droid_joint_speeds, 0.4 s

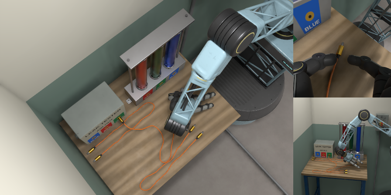R joints 7 54 12 99 152 -76 73, 555 -72 36, -65 -34 -68, -58 80 16, 22, tips 0 -23 158, 30 125 157, 0 22 160, -30 125 157. Torso joints 473. Base. Camera 993 136 1448, -19 -22 -96, -76 65 0

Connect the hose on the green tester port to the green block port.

[0.01, 0.01, -0.02, 0.03, -0.02, 0.02, 0.01, 0.86, 0.000, 0.000, 0.000, 0.000, 0.000, 0.000, 0.000, 0.000, 0.000, 0.000, 0.000, 0.000, 0.000, 0.000, 0.000, 0.000]
